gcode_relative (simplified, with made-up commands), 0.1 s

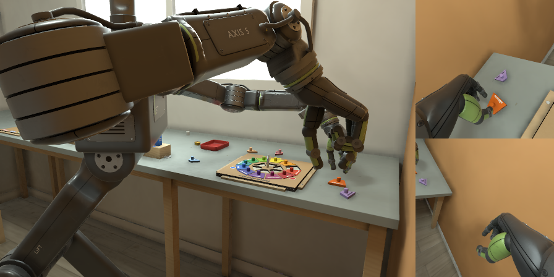R 427 -310 221, 1 0 -100, 100 0 1, 13, tips 15 27 124, 15 67 125, 7 44 74, -10 40 66, -22 39 60. L 637 151 53, 0 -1 -100, -61 79 0, 13, tips 15 -27 124, 15 -67 125, 6 -43 74, -10 -41 66, -22 -39 60. Base. Camera 239 -786 372, -2 97 -23, 100 2 0

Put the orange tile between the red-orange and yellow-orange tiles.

T1 G91 G1 X0.0 Y0.0 Z0.0 A0.0 B0.0 C0.0 S12.8
T2 G91 G1 X0.8 Y0.1 Z-6.1 A0.1 B-0.3 C0.0 S13.1
